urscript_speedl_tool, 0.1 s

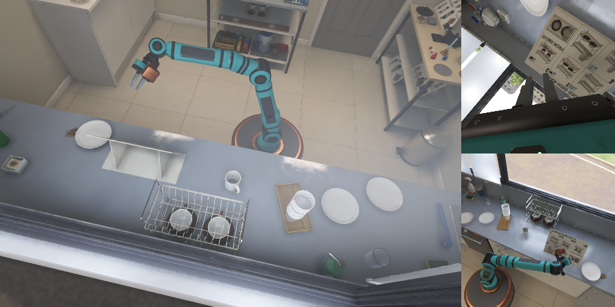R -418 996 968, -50 49 -72, 69 73 2, 20. Base. Camera 1329, 5 86 51, 100 -6 0

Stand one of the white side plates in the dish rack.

speedl(in_tool([0.223, 0.005, 0.148, 0.05, 0.23, -0.43]), a=5)
rq_move(208)
set_base([0.000, 0.000, 0.00])
